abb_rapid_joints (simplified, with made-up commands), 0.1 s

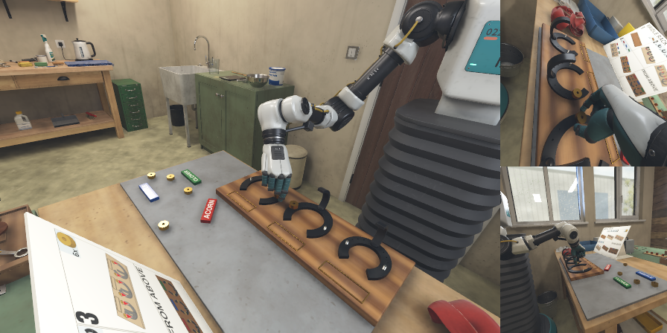R joints 10 28 100 55 -82 -43, 452 -295 53, 0 0 -100, 63 78 0, 16, tips 15 25 124, 16 67 126, 7 45 70, -10 41 61, -22 41 56. Torso joints 442. Base. Camera 910 16 447, -64 -59 -50, -70 71 5
MoveAbsJ [9.7,28.4,100.5,55.1,-81.8,-43.2], v10, fine, tool0;
g_MoveTo 15.8;
Set_thumb [15.0,25.1,124.3];
Set_index [16.4,66.6,125.9];
Set_middle [6.8,45.1,69.9];
Set_ring [-10.1,41.4,61.4];
Set_little [-21.8,40.8,55.7];
Set_torso [441.6];
Set_base [0.0,0.0,0.0];

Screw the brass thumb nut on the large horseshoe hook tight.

g_MoveTo 9.1;
Set_thumb [0.7,30.7,124.3];
Set_index [30.3,61.0,125.9];
Set_middle [6.8,45.0,69.0];
Set_ring [-10.2,41.4,61.0];
Set_little [-21.3,40.9,55.3];
